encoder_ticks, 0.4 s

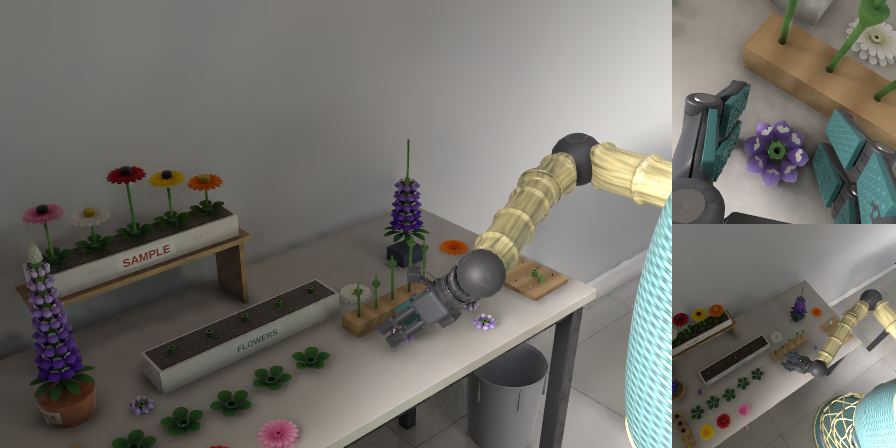R joints 86 4 81 121 37 86 96, 548 287 30, 63 31 -71, 44 -90 0, 64. Torso joints 493. Camera -431 1015 863, 77 -46 -45, -52 -85 -2
3032,2097,2966,3424,2473,3030,3135,64,493

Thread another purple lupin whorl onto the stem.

3032,2097,2966,3424,2472,3030,3135,50,493
